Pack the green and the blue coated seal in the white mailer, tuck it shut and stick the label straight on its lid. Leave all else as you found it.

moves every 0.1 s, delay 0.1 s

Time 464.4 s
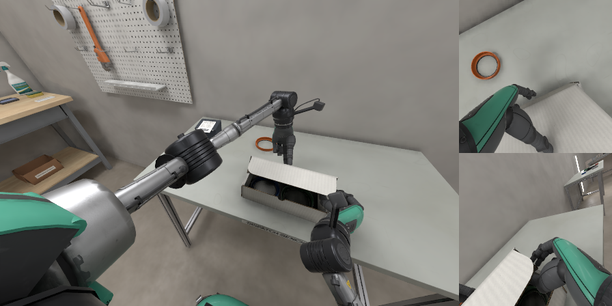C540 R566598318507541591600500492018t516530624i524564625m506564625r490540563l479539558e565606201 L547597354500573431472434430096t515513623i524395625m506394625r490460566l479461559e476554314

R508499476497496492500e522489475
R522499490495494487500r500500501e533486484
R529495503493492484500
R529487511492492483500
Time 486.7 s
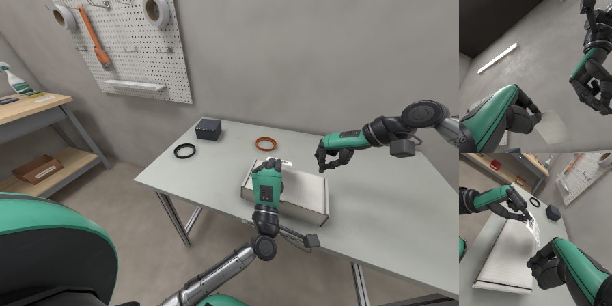C540 R565585333500600500422500563000t515548618i526551626m504547624r490541561l479540555e612551243 L532581334539515591518595476000t515457623i517449625m506455563r490457556l478459551e441609250

L510509493
hold
hold
Ri500499500
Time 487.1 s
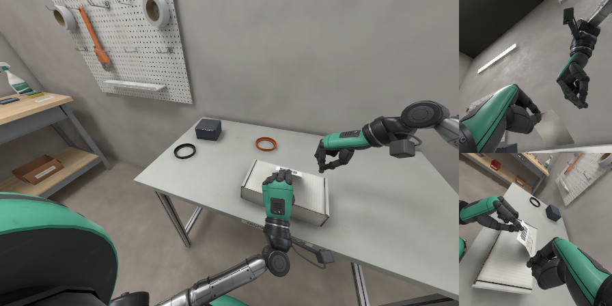C540 R565585333500600500423500563000t515548618i526551626m504547624r490541561l479540555e612551242 L538586330539515591519595476000t515457623i517449625m506455563r490457556l478459551e442609253

hold
hold
Ri499499500 L498509497499500501500t510467481i512544466
L497518494497501502500
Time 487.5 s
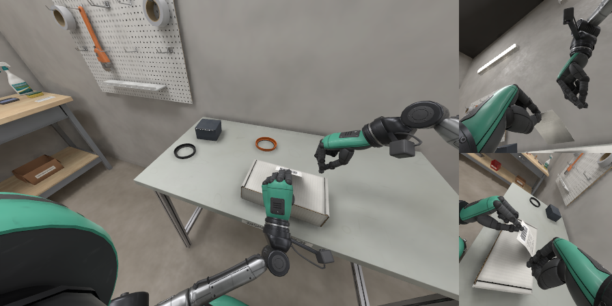C540 R565585333500600500423500563000t515548618i526550626m504547624r490541561l479540555e612551242 L538586330540515591518595476000t515457623i517449625m506455563r490457556l478459551e442609253

L497518494494501503500
L498512496491500504500
Rm499501501 L499508497490500505500e498500491
R499501500 L499508497489500505500e496500498
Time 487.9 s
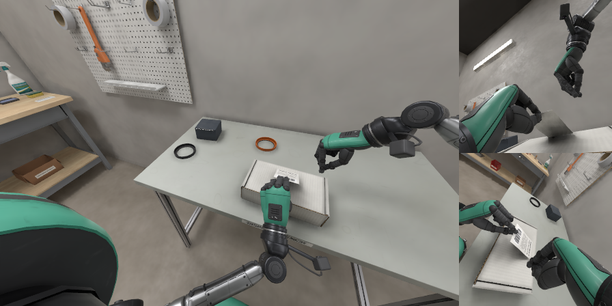C540 R565585333500600500423500563000t515548618i526550626m504547624r490541561l479540555e612551242 L537592329540523589515594469000t515457623i517450625m506455563r490457556l478459551e441609249

R492509505 L499507498490500505500e495500504
R483518509m500501500 L499505499490500505500e497500505
R477523512 L500505500490500505500e498500507
R476523513 L500505500490500504500e499500508
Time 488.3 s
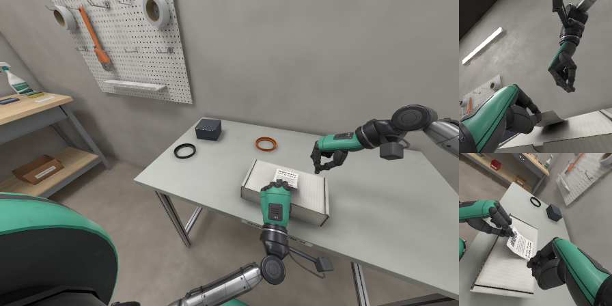C540 R561588335500600500422500563000t514548618i526550626m503547625r490541561l479540555e610553245 L536596328537538585508589456000t515457623i517450625m506455563r490457556l478459551e439608250

R475520513 L500505500491500504500e500500506
R475517513 L500504500492500504500e501500504
R475514513 L500502500495500503500e501500501
R478512511
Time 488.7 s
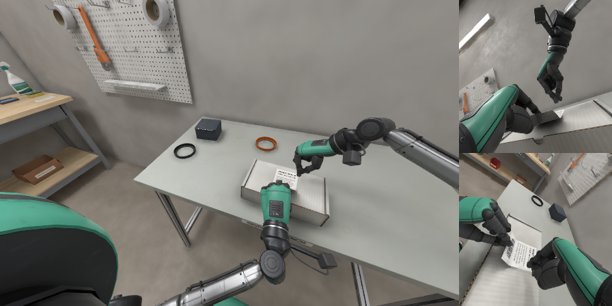C540 R551596340500600500422500563000t514548618i526550626m503547624r490541561l479540555e605556251 L536598327535551579504583445000t515457623i517450625m506455563r490457556l478459551e439608252

R486507507 L499500499499500500500
hold
R499500500
hold
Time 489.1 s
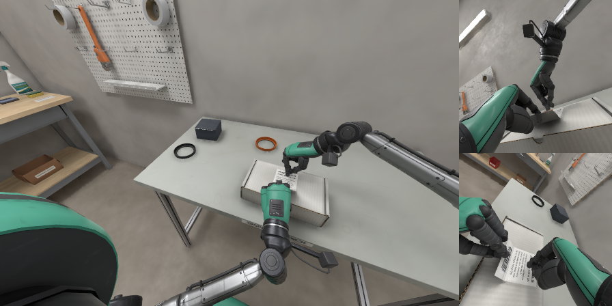C540 R545600343500600500422500563000t514548618i526550626m503547624r490541561l479540555e602558255 L536598327534553578503582443000t515457623i517450625m506455563r490457556l478459551e439608252

hold
hold
R498506501 Lt507474487i508536477e499499505
R496512502 L500499499t503491497i503514495e498499509
